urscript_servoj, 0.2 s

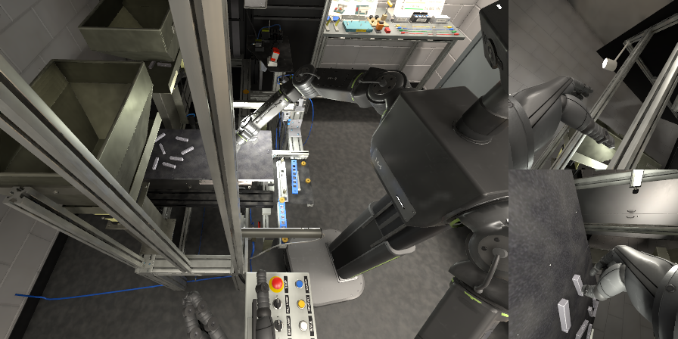R joints 44 60 -86 66 12 19 -2, 549 -408 936, 67 -21 -71, 31 95 0, 11, tips 12 23 105, 13 56 106, 5 36 62, -9 34 56, -18 32 50. L joints 30 35 0 109 103 -34 32, 548 193 1457, 15 -98 13, -88 -19 -43, 81, tips 13 10 103, 18 -89 104, 3 -89 105, -11 -90 102, -24 -88 86. Torso joints 937. Base. Camera 533 235 1793, -11 -55 -83, -99 17 2
servoj([0.7627, 1.0552, -1.5060, 1.1510, 0.2155, 0.3284, -0.0277]) # right
rq_move(220) # right
set_thumb([0.012, 0.023, 0.105]) # right
set_index([0.013, 0.056, 0.106]) # right
set_middle([0.005, 0.036, 0.062]) # right
set_ring([-0.009, 0.034, 0.056]) # right
set_little([-0.018, 0.032, 0.050]) # right
servoj([0.5157, 0.6145, -0.0042, 1.9063, 1.7896, -0.5888, 0.5659]) # left
rq_move(0) # left
set_thumb([0.013, 0.010, 0.103]) # left
set_index([0.018, -0.089, 0.104]) # left
set_middle([0.003, -0.089, 0.105]) # left
set_ring([-0.011, -0.090, 0.102]) # left
set_little([-0.024, -0.088, 0.086]) # left
set_torso([0.937])
set_base([0.000, 0.000, 0.0000])

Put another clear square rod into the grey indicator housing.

servoj([0.7621, 1.0493, -1.5058, 1.1423, 0.2154, 0.3307, -0.0279]) # right
rq_move(219) # right
set_index([0.013, 0.055, 0.105]) # right
set_ring([-0.009, 0.034, 0.055]) # right
set_little([-0.017, 0.032, 0.050]) # right
set_base([0.000, 0.000, -0.0002])
